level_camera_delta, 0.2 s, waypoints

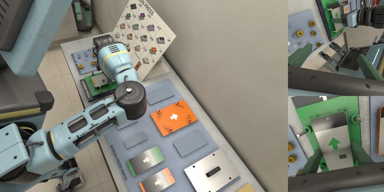R -110 732 581, 0 100 0, 46 0 -89, 71. L -226 561 777, 16 66 -73, -13 -72 -68, 110. Base. Camera 1631, 9 83 55, 99 -10 0

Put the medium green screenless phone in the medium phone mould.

R499505499500500500497 L500500500501499500500 B500500500
